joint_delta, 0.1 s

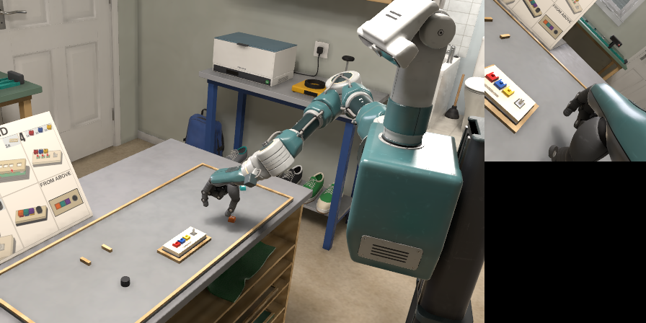R joints 94 69 -119 137 21 -67 93, 455 -194 77, 17 -2 -99, 98 -6 17, 31, tips 15 15 124, 15 79 125, 7 44 74, -10 40 66, -21 39 59. Torso joints 659. Base. Camera 90 878 762, 25 -87 -43, -95 -31 8

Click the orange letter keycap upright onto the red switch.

R531610486496568602340501t500499500i500501500m500500500r500500500l500500499 B500500500
